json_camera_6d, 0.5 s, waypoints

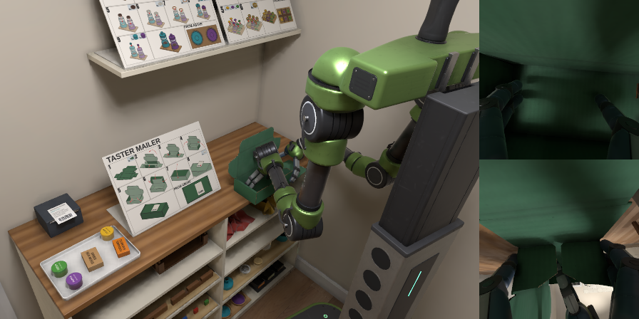R 184 57 1652, -55 84 -2, 69 44 -57, 122, tips 0 -70 146, 12 68 146, -12 70 147. L 81 96 1574, -33 64 69, 70 -33 63, 111, tips 0 64 146, 12 -63 147, -12 -64 147. Base. Camera 1845, 6 -83 -56
{"right": {"position": [0.184, 0.057, 1.652], "rotation": [0.472, 0.323, 0.820, 0.692, 0.440, -0.572], "gripper": 0.122, "thumb": [0.000, -0.070, 0.146], "index": [0.012, 0.068, 0.146], "middle": [-0.012, 0.070, 0.147]}, "left": {"position": [0.081, 0.096, 1.574], "rotation": [-0.635, -0.692, 0.344, 0.700, -0.327, 0.635], "gripper": 0.111, "thumb": [0.000, 0.064, 0.146], "index": [0.012, -0.063, 0.147], "middle": [-0.012, -0.064, 0.147]}, "base": [0.000, 0.000, 0.000]}

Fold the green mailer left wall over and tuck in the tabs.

{"right": {"position": [0.184, 0.056, 1.652], "rotation": [0.473, 0.322, 0.820, 0.693, 0.439, -0.572], "gripper": 0.108, "thumb": [0.000, -0.067, 0.147], "index": [0.012, 0.065, 0.147], "middle": [-0.012, 0.069, 0.148]}, "left": {"position": [0.080, 0.114, 1.586], "rotation": [-0.634, -0.693, 0.343, 0.701, -0.328, 0.634], "gripper": 0.112, "thumb": [0.000, 0.065, 0.146], "index": [0.012, -0.064, 0.147], "middle": [-0.012, -0.064, 0.146]}, "base": [0.000, 0.000, 0.000]}
